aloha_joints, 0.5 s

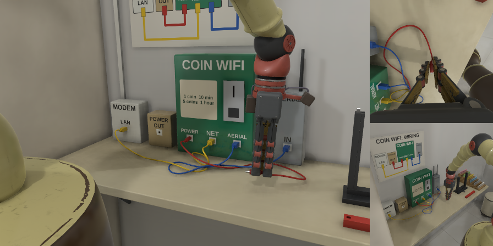R joints 37 13 58 67 3 44 -132, 497 -334 55, -1 6 -100, -100 -6 1, 11. Torso joints 234. Camera -227 -362 350, 93 27 -25, 27 -96 -3
[0.640, 0.231, 1.013, 1.170, 0.061, 0.770, -2.311, 0.08, 0.234]

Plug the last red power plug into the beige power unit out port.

[0.420, 0.151, 1.033, 1.237, 0.067, 0.714, -1.510, 0.00, 0.235]
